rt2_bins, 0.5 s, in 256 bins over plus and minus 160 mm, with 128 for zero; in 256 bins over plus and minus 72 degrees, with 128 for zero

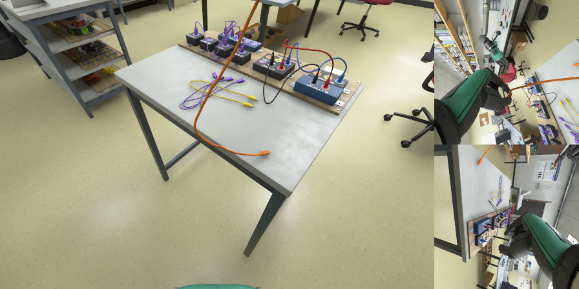R 517 -419 223, 76 -14 -64, 18 98 -1, 13, tips 15 27 124, 15 67 125, 6 43 74, -10 40 66, -21 39 59. L 475 -70 347, 71 -25 -66, 35 94 2, 0, tips 11 -38 124, 18 -57 127, 6 -45 63, -10 -43 56, -22 -42 51. Base. Head 0 40. Camera 161 0 401, 64 0 -77, 0 -100 0

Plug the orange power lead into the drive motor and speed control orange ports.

0 128 128 128 128 128 128 220 128 128 128 128 128 128 128 128 128 128 128 128 128 128 128 154 142 52 129 131 128 255 127 134 130 126 122 130 128 128 128 128 128 128 128 128 128 128 128 128 128 128
